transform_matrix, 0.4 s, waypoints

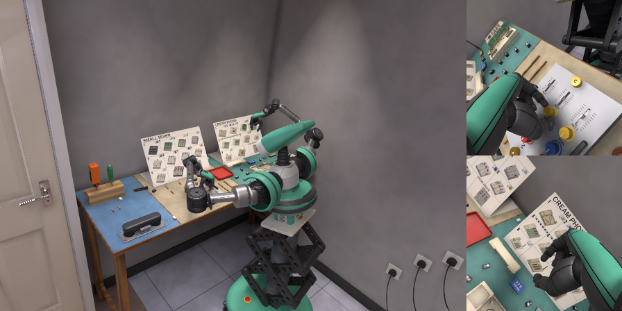R 472 -331 291, 2 1 -100, 98 18 2, 13, tips 15 28 124, 15 67 126, 7 44 74, -10 40 66, -21 39 59. L 442 158 51, 1 0 -100, 46 89 0, 9, tips 15 -30 124, 15 -64 125, 6 -44 74, -10 -40 66, -21 -39 60. Base. Camera -560 1319 1065, 52 -72 -45, -78 -62 8
right matrix: -0.175 0.984 0.021 0.472 0.984 0.175 0.013 -0.331 0.009 0.023 -1.000 0.291; gripper: 0.013; thumb: 0.015 0.028 0.124; index: 0.015 0.067 0.126; middle: 0.007 0.044 0.074; ring: -0.010 0.040 0.066; little: -0.021 0.039 0.059
left matrix: -0.888 0.460 0.006 0.442 0.460 0.888 0.002 0.158 -0.005 0.004 -1.000 0.051; gripper: 0.009; thumb: 0.015 -0.030 0.124; index: 0.015 -0.064 0.125; middle: 0.006 -0.044 0.074; ring: -0.010 -0.040 0.066; little: -0.021 -0.039 0.060
base: 0.000 0.000 0.000

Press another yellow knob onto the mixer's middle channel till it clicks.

right middle: 0.006 0.043 0.074
left gripper: 0.003; thumb: 0.015 -0.034 0.123; index: 0.016 -0.058 0.126; ring: -0.010 -0.040 0.065; little: -0.021 -0.039 0.059
